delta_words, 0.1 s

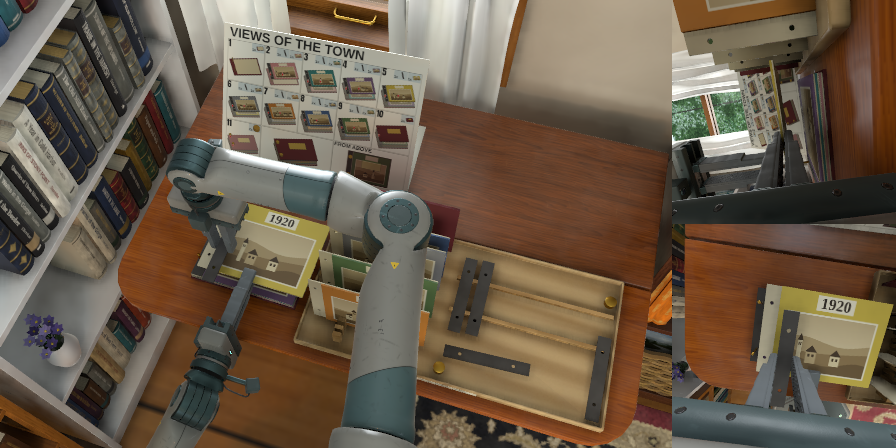R -267 1191 642, 0 100 0, 95 0 -32, 23. L -222 1239 592, 31 0 95, 0 100 0, 4. Base. Camera 1305, -4 87 49, 100 4 0

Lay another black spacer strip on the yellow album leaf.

R left 14 down 10 away 3 tipaway 0 close 23 L right 0 tipaway 0 close 4 B500500500
